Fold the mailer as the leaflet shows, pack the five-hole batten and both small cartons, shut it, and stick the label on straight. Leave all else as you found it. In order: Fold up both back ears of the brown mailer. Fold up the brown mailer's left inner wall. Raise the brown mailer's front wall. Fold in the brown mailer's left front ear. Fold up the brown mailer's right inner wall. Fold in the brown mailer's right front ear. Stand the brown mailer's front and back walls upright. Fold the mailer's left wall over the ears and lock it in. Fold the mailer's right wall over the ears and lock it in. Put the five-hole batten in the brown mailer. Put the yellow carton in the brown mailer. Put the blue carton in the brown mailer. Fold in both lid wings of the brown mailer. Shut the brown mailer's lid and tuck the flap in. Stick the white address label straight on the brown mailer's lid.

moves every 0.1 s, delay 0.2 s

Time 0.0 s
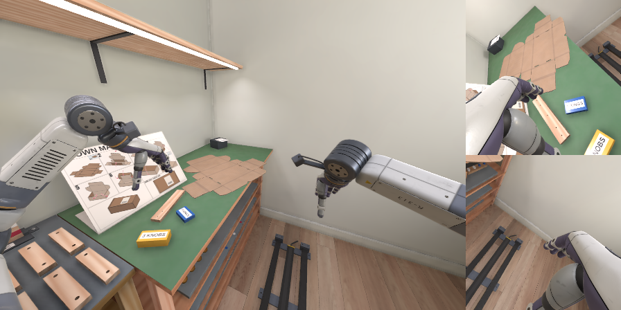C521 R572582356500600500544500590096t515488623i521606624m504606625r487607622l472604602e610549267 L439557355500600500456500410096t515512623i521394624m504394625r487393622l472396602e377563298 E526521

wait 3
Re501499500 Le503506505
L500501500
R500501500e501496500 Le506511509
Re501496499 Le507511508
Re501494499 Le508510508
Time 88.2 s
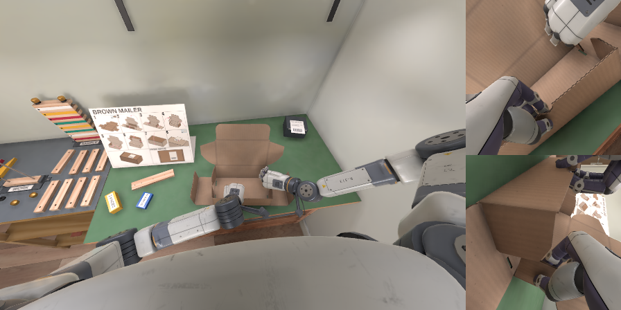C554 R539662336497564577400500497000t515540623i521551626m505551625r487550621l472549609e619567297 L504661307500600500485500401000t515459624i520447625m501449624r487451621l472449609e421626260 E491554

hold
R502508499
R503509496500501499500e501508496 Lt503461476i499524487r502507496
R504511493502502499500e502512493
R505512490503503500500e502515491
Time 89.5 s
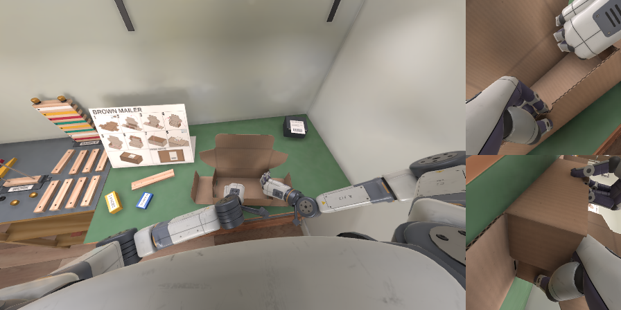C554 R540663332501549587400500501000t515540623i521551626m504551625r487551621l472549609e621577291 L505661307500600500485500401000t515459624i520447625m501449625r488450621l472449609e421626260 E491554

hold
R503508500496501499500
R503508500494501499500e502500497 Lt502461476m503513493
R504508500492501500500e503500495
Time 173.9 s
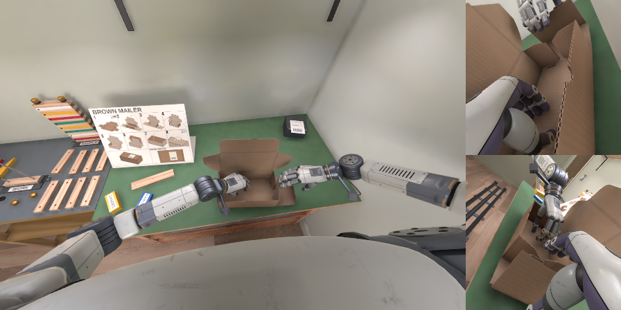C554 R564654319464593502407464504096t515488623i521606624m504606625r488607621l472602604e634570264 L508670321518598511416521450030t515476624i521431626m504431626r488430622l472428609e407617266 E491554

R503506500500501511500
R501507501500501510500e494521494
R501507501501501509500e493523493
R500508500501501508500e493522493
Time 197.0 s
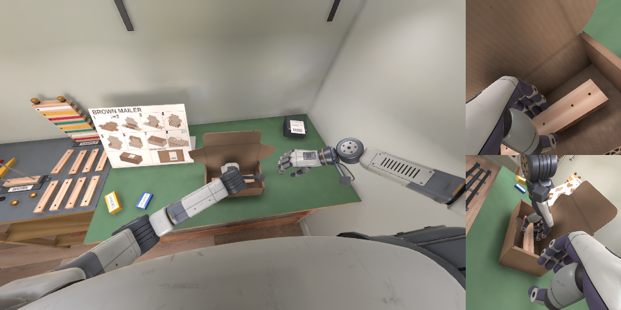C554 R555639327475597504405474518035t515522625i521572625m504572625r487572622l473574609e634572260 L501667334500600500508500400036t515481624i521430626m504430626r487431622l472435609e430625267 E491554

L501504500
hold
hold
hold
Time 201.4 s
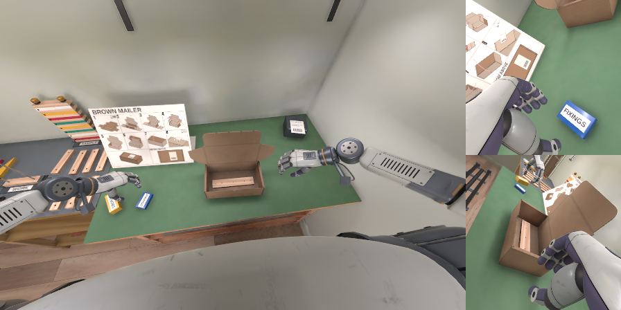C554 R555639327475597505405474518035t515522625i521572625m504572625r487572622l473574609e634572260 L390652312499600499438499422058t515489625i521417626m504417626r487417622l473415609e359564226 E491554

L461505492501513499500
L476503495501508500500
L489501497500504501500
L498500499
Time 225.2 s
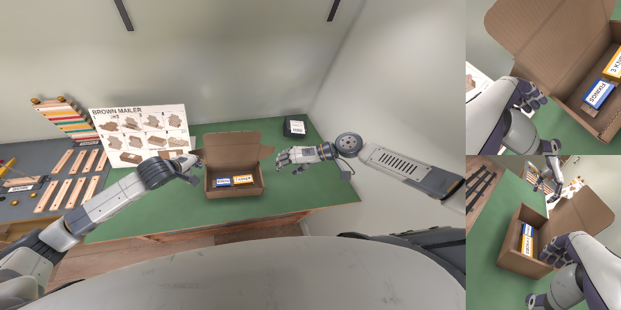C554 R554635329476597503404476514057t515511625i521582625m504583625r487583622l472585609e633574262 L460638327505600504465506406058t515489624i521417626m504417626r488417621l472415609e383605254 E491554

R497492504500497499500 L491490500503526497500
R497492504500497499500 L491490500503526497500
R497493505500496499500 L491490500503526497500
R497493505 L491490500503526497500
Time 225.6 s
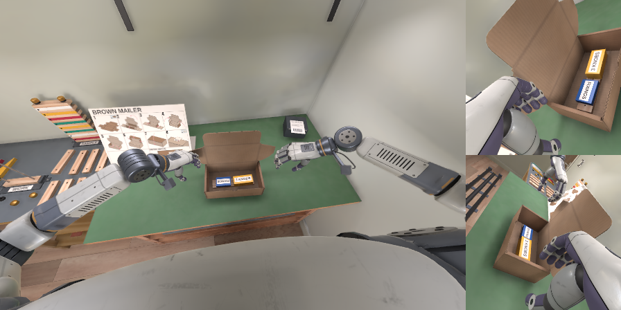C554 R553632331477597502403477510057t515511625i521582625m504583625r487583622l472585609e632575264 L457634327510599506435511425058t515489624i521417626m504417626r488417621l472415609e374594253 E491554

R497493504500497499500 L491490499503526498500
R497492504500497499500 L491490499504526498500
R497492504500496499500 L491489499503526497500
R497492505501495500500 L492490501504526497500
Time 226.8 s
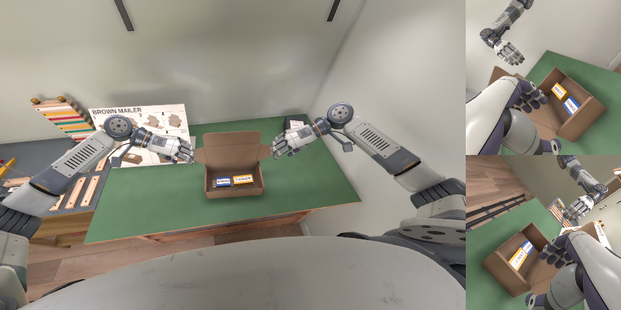C554 R549624340470595506410474465057t515511625i521582625m504583625r487583622l472585609e623587277 L451623333529595510406526521058t515489624i521417626m504417626r488417621l472415609e376588265 E491554

R498494515510476505500 L500494516511524496500e516496526
R498494515510476505500 L500494516511523496500
R498494516510477505500 L500495516511523496500
R497495514509480505500 L500495514509520497500
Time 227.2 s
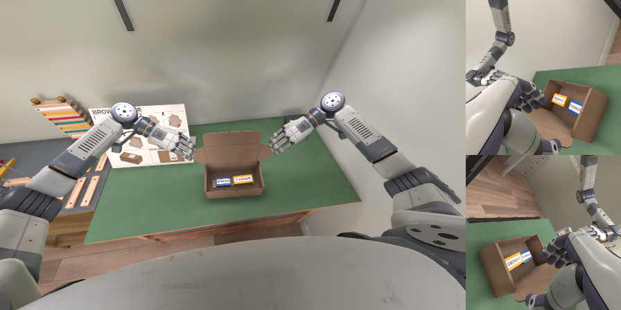C554 R548621346461592507428475435057t515511625i521582625m504583625r487583622l472585609e615591287 L451621339538592513419526553058t515489624i521417626m504417626r488417621l472415609e382588275 E491554

R498496510506485503500 L500497510507516498500
R499498506504490502500 L500497506505510499500
L500499502
hold
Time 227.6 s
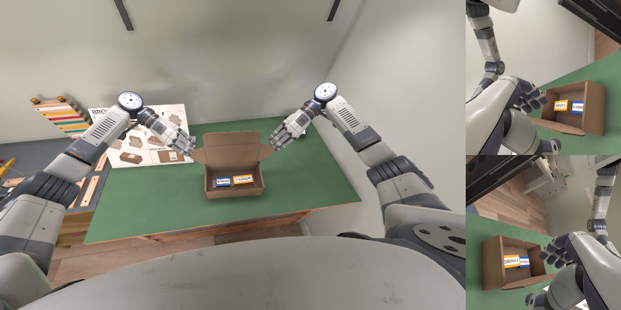C554 R547619351454589506448479417057t515511625i521582625m504583625r487583622l472585609e607591296 L451619344545588513437521574058t515489624i521417626m504417626r488417621l472415609e389587283 E491554

hold
R498503500 L502503501
R496507500 L504506502
R493512501 L508512503
R492515501 L510515503
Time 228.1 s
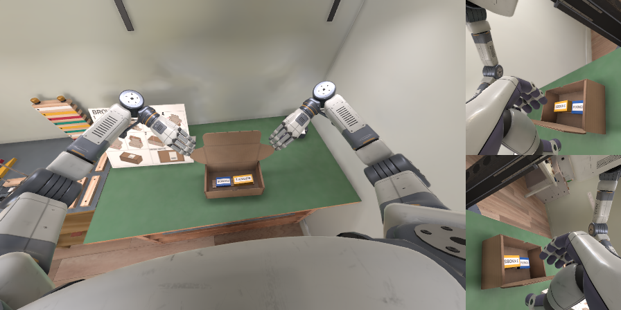C554 R547619352453588506450480416057t515511625i521582625m504583625r487583622l472585609e606591298 L451619345545588513438520576058t515489624i521417626m504417626r488417621l472415609e390586285 E491554

R490517501500501500500 L511518503
R490517500e497504500 L511517502
R491516499 L509516501
R493514499 L508514500
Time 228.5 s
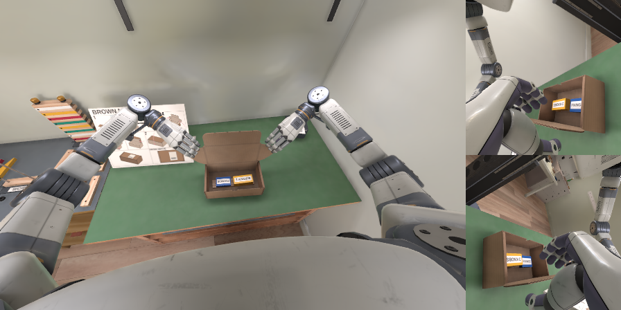C554 R543624352453588506450479416057t515511625i521582625m504583625r487583622l472585609e604594298 L455624346545588513438520576058t515489624i521417626m504417626r488417621l472415609e393589286 E491554

R495510499 L505510501
R496507500 L504507501
R498503500 L502503500
hold
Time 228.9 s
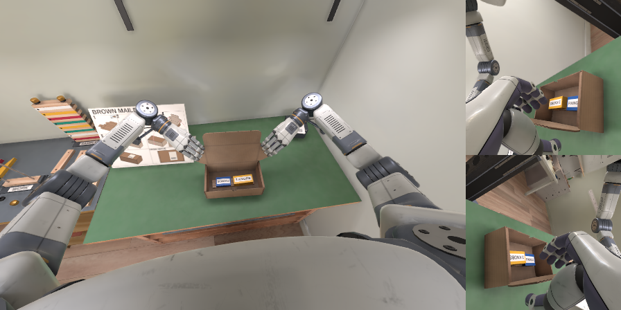C554 R541630351453588506450479416057t515511625i521582625m504583625r487583622l472585609e603595298 L458630346545588513438520576058t515489624i521417626m504417626r488417621l472415609e396591286 E491554

L500500500
hold
hold
Rt500505500i500495500m500495500r500495500l500495500 L500500500t500495500i500505500m500505500r500505500l500505500
hold
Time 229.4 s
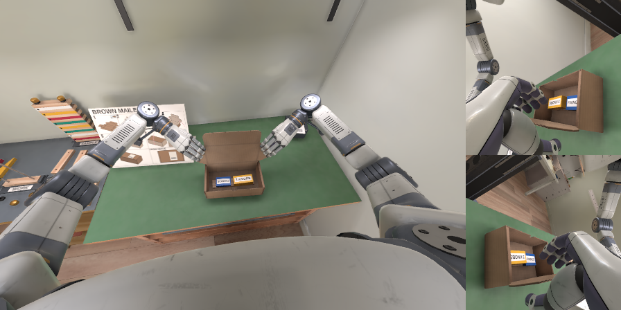C554 R540631351453588506450479416057t515511625i521582625m504583625r487583622l472585609e602595298 L458631346545588513438520576058t515489624i521417626m504417626r488417621l472415609e396591286 E491554

Ri500495500m500495500r500495500l500495500 Lt500495500i500505500m500505500r500505500l500504500
Rt500504500i500495500m500495500r500495500l500495500 Lt500496500i500505500m500505500r500505500l500504500
Rt500504500i500495500m500495500r500495500l500495500 Lt500496500i500506500m500506500r500505500l500504500
Rt500504500i500495500m500495500r500495500l500495500 Lt500496500i500506500m500506500r500505500l500504500
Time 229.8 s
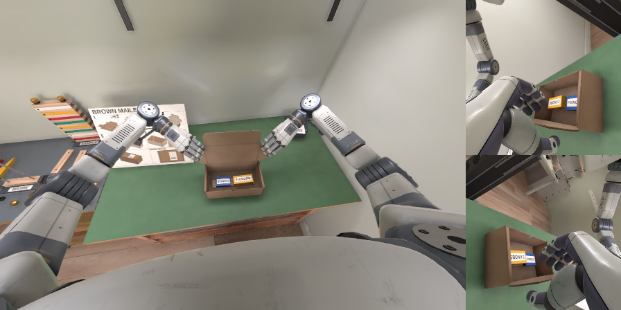C554 R540631351453588506449479416047t515515625i521577625m504577625r487578622l472579609e602595298 L459631346545588513438520576047t515484624i521422626m504422626r488422622l472420609e396591286 E491554

Rt499505500i500495500m500495500r500495500l500495500 Lt500496500i500506500m500506500r500505500l500504500
Rt499505500i500495500m500495500r500495500l500495500 Lt500496500i500506500m500506500r500505500l500504500
Rt500505500i500495500m500495500r500495500l500495500 Lt500496500i500506500m500506500r500505500l500505500
Rt500506500i500495500m500495500r500495500l500495500 Lt500496500i500506500m500506500r500505500l500505500
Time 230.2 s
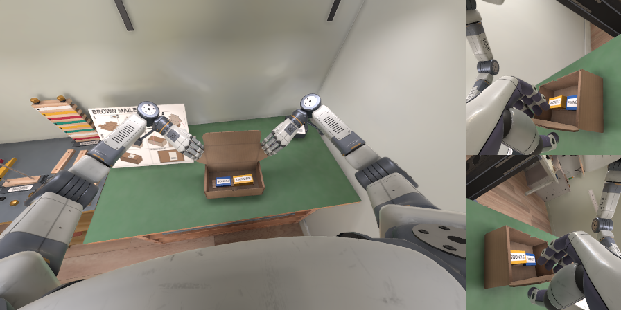C554 R540631351453588506449479416035t515521625i521570625m504571625r487571622l472573609e602595298 L459631346545588513438520576035t515480624i521430626m504430626r488429622l472425609e396591286 E491554

Rt500506500i500495500m500495500r500495500l500495500 Lt500496500i500506500m500506500r500505500l500505500
Rt500506499i500495500m500495500r500495500l500498500 Lt500495500i500506500m500506500r500505500l500499500
Rt500500499i500495500m500495500r500495500l501501500 Lt500495500i500506500m500506500r500505500
Ri500495500m500495500r500495500 Lt499500500i500506500m500506500r500505500
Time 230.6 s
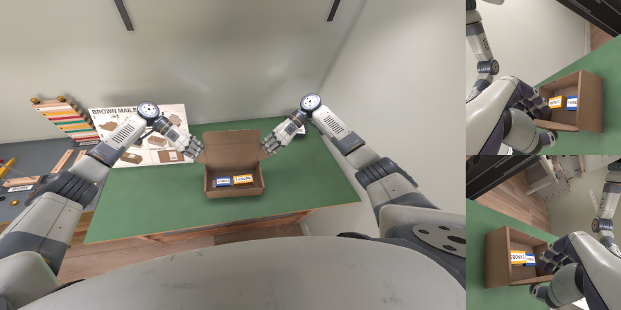C554 R540631351453588506450479416022t515527625i521563625m504564625r487564622l472567609e602595298 L458631346545588513438520576022t515475625i521439626m504439626r488436622l472430609e396591286 E491554

Ri500495500m500495500r500499500 Lt500502500i500507500m500506500r500500499
Ri500494500m500495500 Li500507500m500506500r500499500
Ri500494500m500495500 Lt500496499i500502499m500501499r500501500
Ri500494500m500495500 Lt502478494i499510495m500504497r500502500l500501500
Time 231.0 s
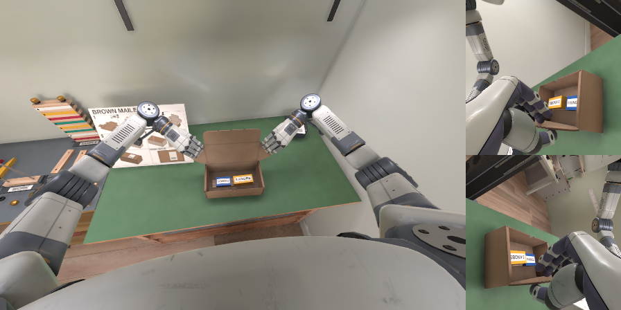C554 R540631351453588506450479416018t515525624i521558626m504558625r487562622l473569609e602595298 L458631346545588513438520576015t515475625i521445626m504445626r487438621l472428609e396591286 E491554

Ri500495500m500495500 Lt504462486i498518491m501509495r500505498l500502500
Rt502517496i499492496m501497498r501497499 Lt506457478i498521487m501513493r501507497l500503500
Rt503532489i498485492m501494496r501495498l500499500 Lt505463480i498517490m501515492r501508497
Rt503531488m501494495 Li497518490m501516492l500503500
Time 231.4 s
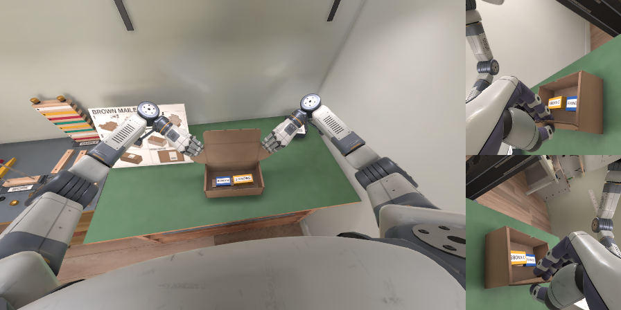C554 R540631351453588506450479416011t515526624i521551626m504552626r487562622l473569609e602595298 L459631346545588513438520576000t516465623i522454623m504446625r487438621l472429609e396591286 E491554

R500500500t503527488i500489494m500489494r500494498l500498500 L500499500500500500500i498519489r500505499l500503500
Rt505530485i502485491m500489493 Li498520488l500503499
Rt505533483i501482490m501488493r501495498l500498500 L500500500i498521488l501503499
Rt505532483i498484490r501495498l500498500
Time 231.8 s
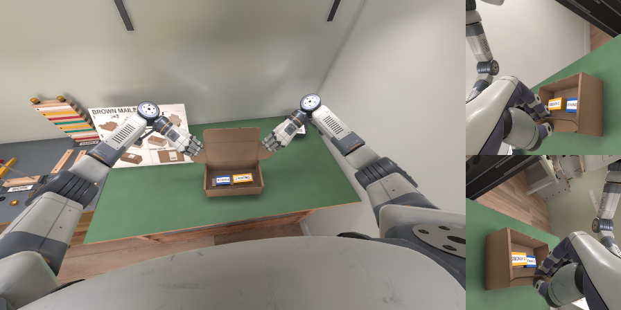C554 R540631351453588506450479416000t515535622i520547623m503553624r487559621l473567609e602595298 L459631346545588513439520576000t516463622i520453624m504448625r488442621l472432609e396591286 E491554

Rt505535482i498479490m502484493l500498500
Ri498478489r500496499l500498500
Rm500484492l500498500
R500500499t505536481r500496499l500498500 L500500499
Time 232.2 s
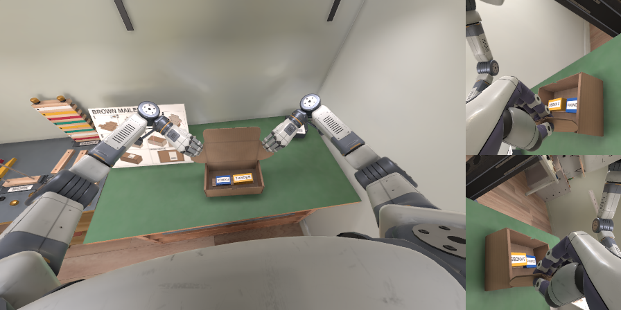C554 R540631351453588506450479416000t515536622i521546624m505552625r488558621l473565609e602595298 L459631346545588513439520576000t516463622i521453624m504448625r487442621l473435608e396591286 E491554

R500500497 L500500497t504465481i498521487m502515491r501504499
R500500495t506537480r500496499l500498500 L501500495
R499501493 L502500494
R499501492 L502500493
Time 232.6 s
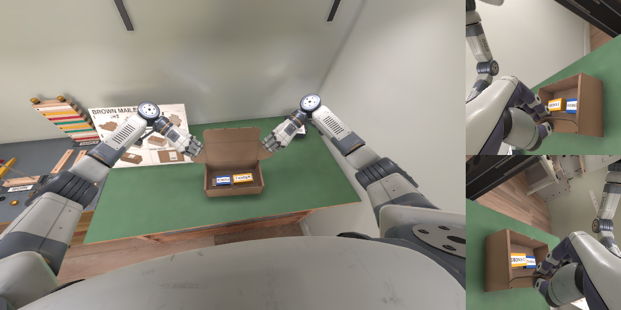C554 R540631351453588506450480416000t515535623i521545624m505551625r488557621l473563609e602595297 L459631345545588513439520576000t515464623i521453624m502448625r488443621l473435608e396591286 E491554

R499501491i498479487r501496499l500498499 L502500492
R498501491 L503500491
R498501492 L503500492e495500495
R498502492 L503501492e495499496
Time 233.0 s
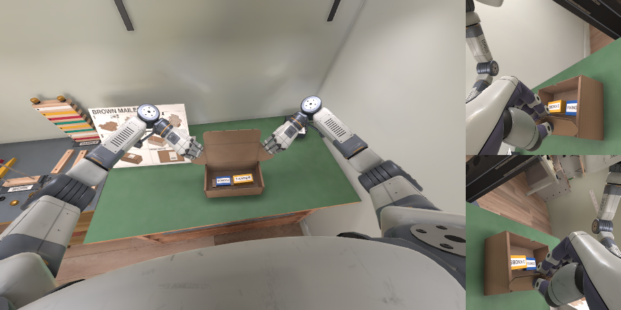C554 R540631348453588507450480416000t515535623i520545624m505550625r488555621l473560609e604596295 L459631343545588513438520576000t515463623i520453624m502449625r488444621l473435608e395592284 E491554

R498502493 L503501494
R498501494 L503501495i498522487m503514491r500501500
R499501497 L502500497r500503499
Rt504536481i498477486
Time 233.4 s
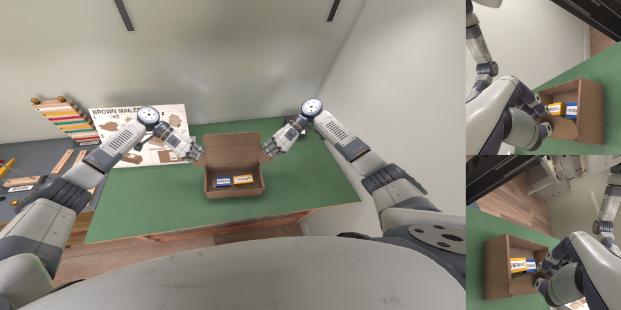C554 R539631345454588507449480416000t516535623i520546624m505549625r488554620l473560608e606596293 L460631340545588513438520576000t516463622i521452624m502450624r488445620l473435608e393592283 E491554

hold
hold
R498501499500503500500 L502500499500497500500i498523486m500513492r500503499
R497501497500507500500 L503500497500493500500t502466482
R496502494500513500500 L505501495500487500500
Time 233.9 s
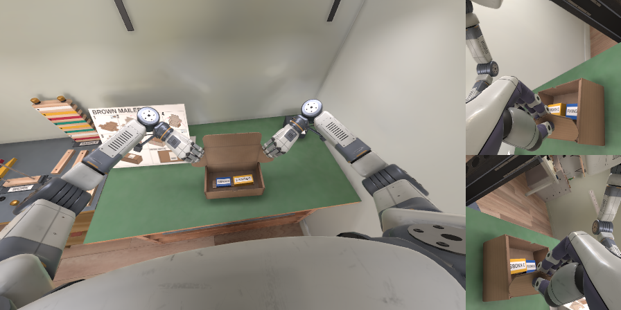C554 R539631344453588507449480416000t516535623i520546624m505549625r488554620l473560608e606597293 L460631339545588513438520576000t516463622i521452624m505450624r488446620l473435608e392593282 E491554

R494502493500518501500 L507501495500482499500
R493502492500521501500 L508501494500479499500
R492503492499522501500 L508501494499478499500
R492503493499522501500i497476485 L508501494500479499500
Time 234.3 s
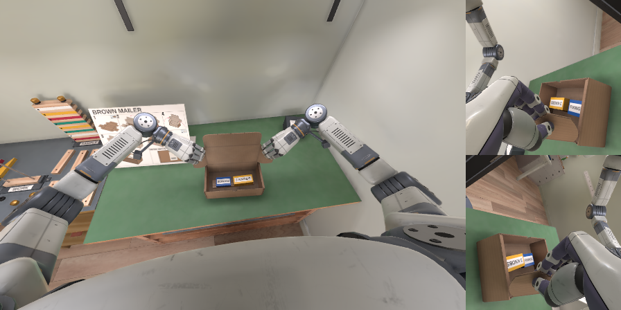C554 R537631343455588516435480427000t516535623i520546624m505549625r488554620l473560608e610597287 L462632338542588522425520563000t516463622i520452624m503450624r488447620l473435608e389594277 E491554

R491503494500522501500 L509502495500479498500
R490503495500522501500 L510501496500479498500
R490503496500522501500 L510501497500478499500e489499483
R490503496499522501500 L510501498500478500500
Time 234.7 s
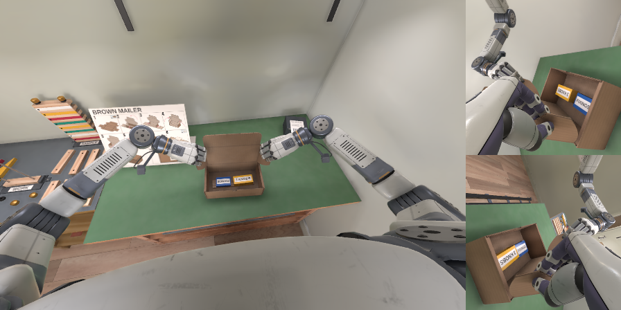C554 R535632341461588528417479448000t516535623i521546624m505549625r488554620l473560608e616597278 L465632336535588533411521539000t516463622i520452624m503450624r488447620l473435608e383597268 E491554

R491503497500522501500 L510501498500478499500
R490503498500522501500 L510501499500479499500
R490503499500522501500 L510501499500479499500
R490503498500521501500 L510501499500479499500
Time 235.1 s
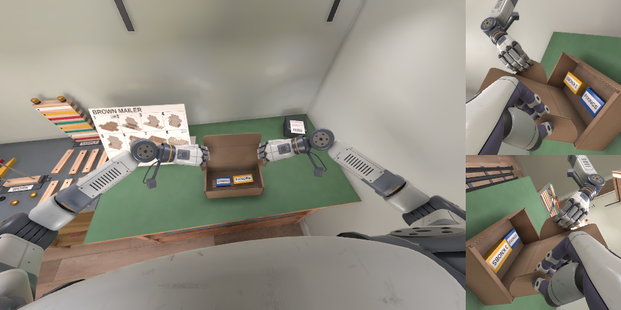C554 R531632339470587538406478475000t516535623i521546624m505549625r488554620l473560608e621596270 L469632335524588542403521511000t515463622i520452624m503450624r488447620l473435608e380597262 E491554

R491504497500520501500 L510502499501481498500
R493507494502515501500 L508505495503485499500t502467483m503513492r501503499
R496510490505510501500e501507481 L505508490505490499500
R499514486509505501500e503504476 L503512486508495500500
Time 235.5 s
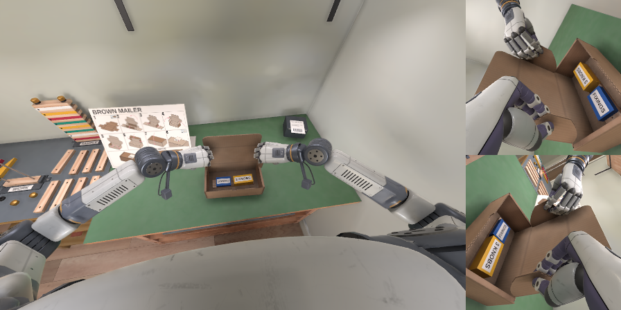C554 R528632338480587545403477501000t516535622i521546624m505549625r488554620l473560608e622596266 L472633335514587548404523486000t515463622i520452624m503450624r488447620l473435608e380600258 E491554

R501517483511503502500 L502515484511498501500
R502519484515501502500i497475485m500488493r499500500 L501518484515499501500
R502521485517500502500 L501519485518500501500i498524485
R501521486520500501500 L500520486520500502500
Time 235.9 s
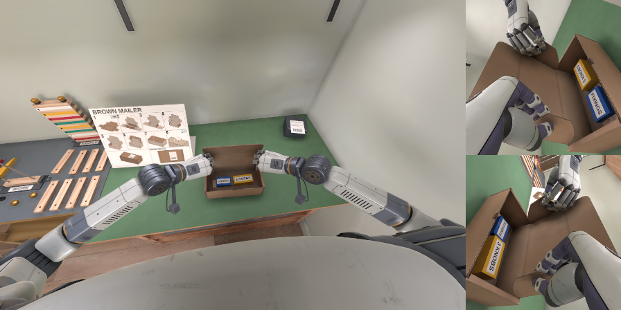C554 R527636333482580557403475504000t516535622i521546624m505549624r488554620l473560608e623598257 L474636330510580559405524483000t515463622i520452624m503450623r488447620l473435608e382606249 E491554

R501522488521501501500 L500521488521500502500
R501522490521501501500 L500521490521500502500
R501522491521500502500 L500521491521500502500
R501521493520500502500 L500520493520499502500
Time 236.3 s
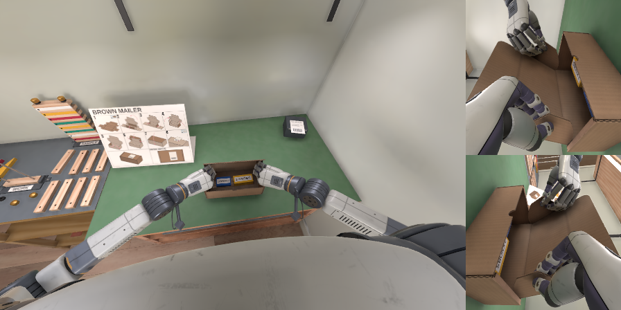C554 R527642329481561577404473497000t515535622i521546624m505549624r487554621l473560608e622601244 L474642325509561579404527490000t515463622i521452624m503450623r488447620l473435608e385612234 E491554

R501520494519500501500t504535482i497474484r501499500 L500520494519499501500
R501516496516500501500 L500516496516500501500
R500512497512500501500 L499512497511500501500
R500507499 L499507499506500501500
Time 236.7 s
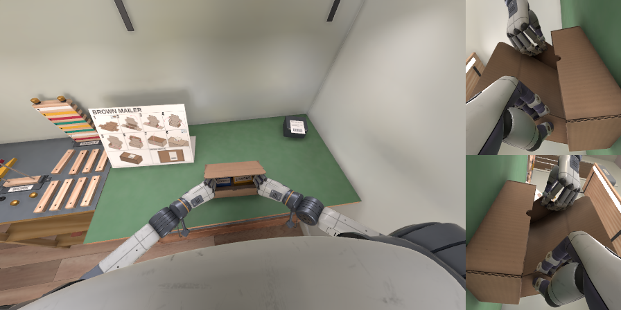C554 R528648326480538590404473489000t515535623i521546624m505549624r488554621l473560608e618604236 L474648323508538592404527497000t515463622i521452624m503450624r488447620l473435608e393618219 E491554

R500503500502500500500
hold
Lt502467483r500504498
hold
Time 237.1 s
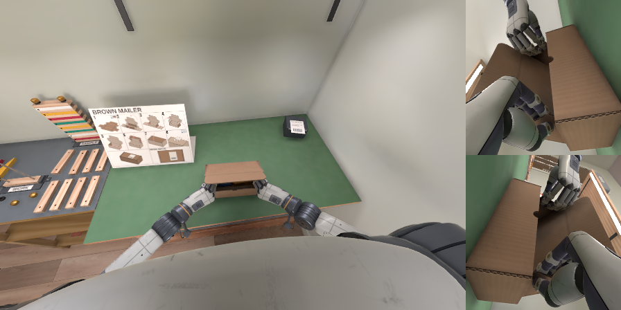C554 R528650326479530593404474487000t515535623i521546624m505549624r488554621l473560608e617606235 L474650322507530595403526499000t515463622i521452624m503450624r488447620l473435608e397620214 E491554

Rt502519493i498486493m500494497
Rt499500500i500499500m500499500r500499500
Rt500498500i500502500m500502500r500502500l500502500
Rt500497500i500505501m500504500r500505500l500505500
Rt500492500i500517501m500514501r500509500l500510501
Rt501479500i501537500m500525501r500521501l498519502
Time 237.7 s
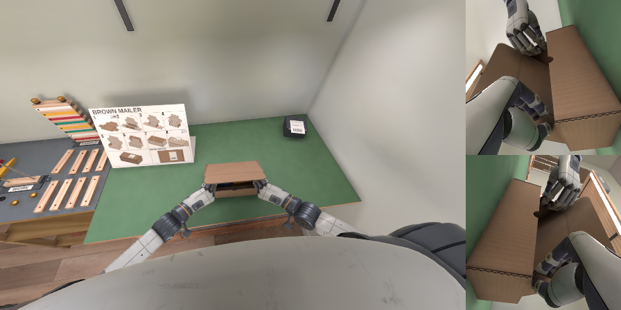C554 R528650326479530593404474487001t515532623i521546624m505550625r488555621l473560608e617606235 L474650322507530595403525499000t515463622i521452624m503450624r488447620l473435608e397620214 E491554

Rt501464499i500540500m500528501r500526501l499526500
Rt500464499i500538499m499537499r500534501l497530494
Ri500525499m499529500r500529500l501519494
Rt500491499i500513499m499521499r500520499l500510496
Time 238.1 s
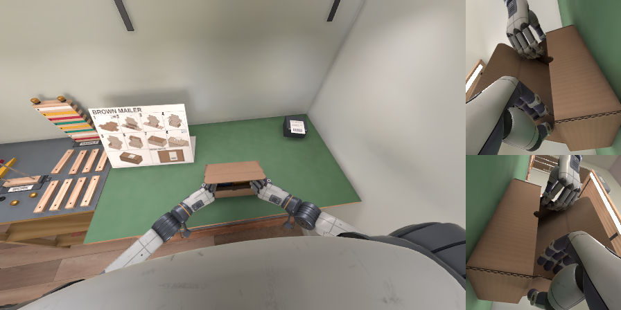C554 R528650326479530593404474487051t515510624i521578626m505574626r488576622l471581610e617606235 L474650322507530595403526499000t515463622i521452624m503450624r488447620l473435608e397620214 E491554

Ri500506499l501508496 Li498525484m502512493r501504498
Ri500503499r500504499
Rl500503498 Lt501468484m501512494
Lm500510495
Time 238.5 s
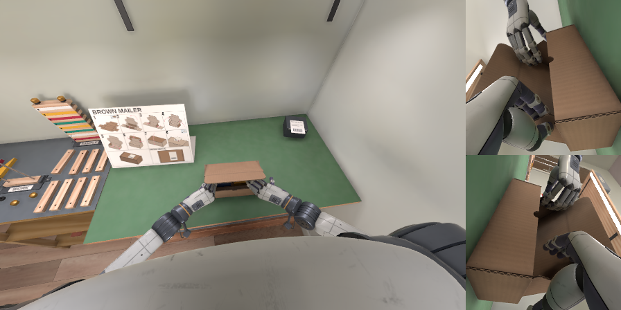C554 R528650326479530593404474487096t515488623i521604625m504605626r488605622l472602604e617606235 L474650322507530595403526499000t515463622i521452624m504450624r488447620l473435608e397620214 E491554

R500501500 Lm499509496
Rl499501499 Lm497507496
hold
Lt502468484m499509495
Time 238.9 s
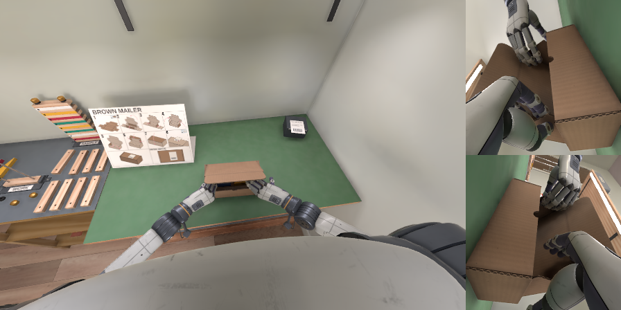C554 R528650326479530593404474487096t515488623i521606624m504606625r488607622l473603603e617606235 L474650322507530595403526499000t515463622i520452624m508450624r488447620l473435608e397620214 E491554

Lm501511494
hold
Lm499509495r500505498
Lm497508496
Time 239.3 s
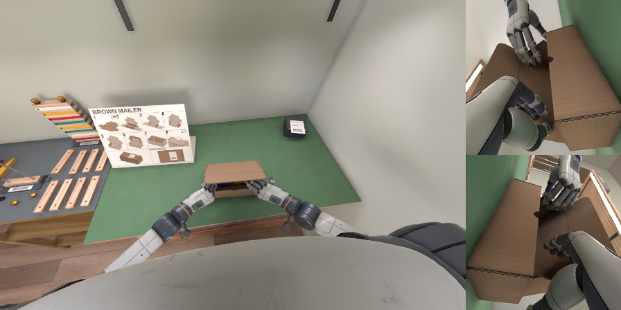C554 R528651326479530593404474487096t515488623i521606624m504606625r488607622l472601604e617606235 L474650322507530595403526499000t514463622i520452624m506450624r488447620l473435608e397620214 E491554

R500500499
R500501496
R501501490 Lt503468484m500511494r501506497
R502500483
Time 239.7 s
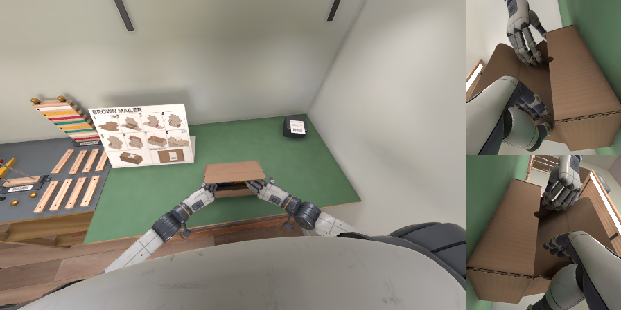C554 R528651326479530593404474487096t515488623i521606624m504606625r488607622l472601604e617606235 L474650322507530595403526499000t514463622i520452624m505450624r487447620l473435608e397620214 E491554

R503499477
R505497473
R511496475
R521495480
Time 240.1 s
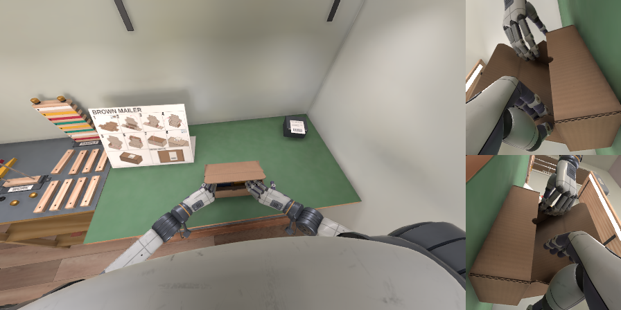C554 R528651320479530593404474487096t515488623i521606624m504606625r488607622l472601604e617604231 L474650322507530595403526499000t514463622i520452624m503450624r488448620l473435608e397620214 E491554

R530494490499501500500e519472498
R534494500496502500500
R531493512492505499500
R525491523487509498500
